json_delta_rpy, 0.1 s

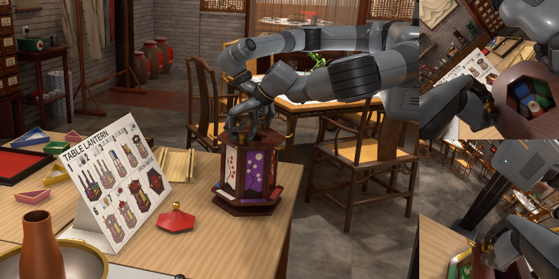R 495 -16 261, -1 0 -100, -98 18 1, 21, tips 16 28 124, 25 65 125, 6 64 124, -13 40 66. L 520 151 255, -2 0 -100, -100 6 2, 22, tips 17 -27 124, 25 -65 125, 6 -65 124, -13 -41 66. Base. Camera 287 1460 712, 23 -91 -33, -97 -26 3

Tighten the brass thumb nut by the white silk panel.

{"right": {"rotation": {"roll": -0.1, "pitch": -0.1, "yaw": -9.9}, "grip": 0.03, "thumb": {"thumb_x": 0.8, "thumb_y": 6.0, "thumb_z": -2.8}, "index": {"index_x": 0.0, "index_y": -3.2, "index_z": -0.9}, "middle": {"middle_x": 0.0, "middle_y": -2.5, "middle_z": -1.1}}, "left": {"position": {"x": -0.2, "y": -0.3, "z": 0.0}, "rotation": {"roll": -0.1, "pitch": -0.2, "yaw": -9.9}, "grip": 0.00, "thumb": {"thumb_x": 1.3, "thumb_y": -10.0, "thumb_z": -4.2}, "index": {"index_x": -0.5, "index_y": 5.0, "index_z": -2.1}, "middle": {"middle_x": 0.0, "middle_y": 4.9, "middle_z": -2.1}, "ring": {"ring_x": 0.0, "ring_y": 0.0, "ring_z": -1.6}}}
